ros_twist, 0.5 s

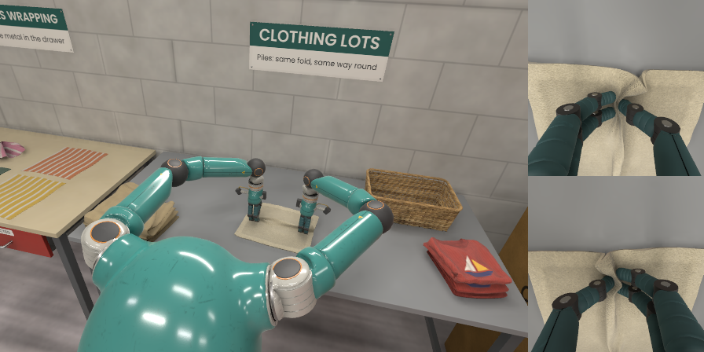R 577 -230 19, -1 4 -100, -100 7 1, 0, tips 0 -10 145, 12 8 144, -12 6 147. L 594 -28 19, 0 -3 -100, 100 -7 1, 1, tips 0 11 145, 12 -8 146, -12 -7 146. Base. Camera -377 -259 828, 84 18 -52, 23 -97 4

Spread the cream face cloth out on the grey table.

right_twist: {linear: {x: 0.003, y: -0.001, z: 0.067}, angular: {x: 0.01, y: -0.08, z: 0.00}}
right_gripper: {position: 0.000}
right_thumb: {thumb_x: 0.000, thumb_y: 0.000, thumb_z: 0.000}
right_index: {index_x: 0.000, index_y: 0.000, index_z: 0.000}
right_middle: {middle_x: 0.000, middle_y: 0.000, middle_z: 0.000}
left_twist: {linear: {x: 0.003, y: 0.000, z: 0.074}, angular: {x: -0.03, y: -0.07, z: 0.00}}
left_gripper: {position: 0.000}
left_thumb: {thumb_x: 0.000, thumb_y: 0.000, thumb_z: 0.000}
left_index: {index_x: 0.000, index_y: 0.000, index_z: 0.000}
left_middle: {middle_x: 0.000, middle_y: 0.000, middle_z: 0.000}
cmd_vel: {linear: {x: 0.000, y: 0.000}, angular: {z: 0.000}}
